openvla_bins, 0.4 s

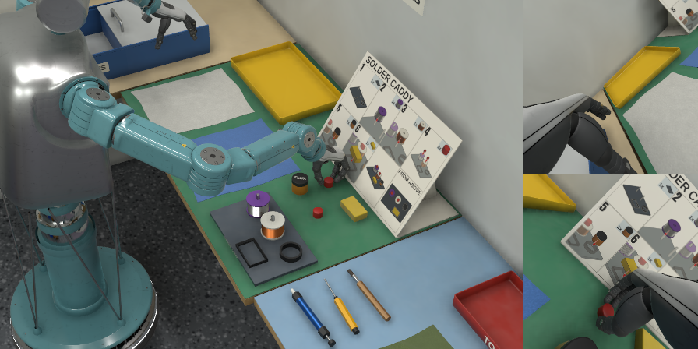R 177 10 2149, 0 74 67, 89 -31 34, 25, tips 15 27 125, 21 66 125, 4 68 125. L -258 -403 2414, 1 74 68, -88 32 -34, 96, tips 15 12 123, 21 -106 124, 4 -106 125. Base. Camera 1475, 0 -74 -67

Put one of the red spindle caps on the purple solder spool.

128 128 128 128 128 128 16 128 129 128 128 126 128 128 125 128 128 128 128 128 128 128 255 128 128 128 128 128 128 128 128 128 128 128 128
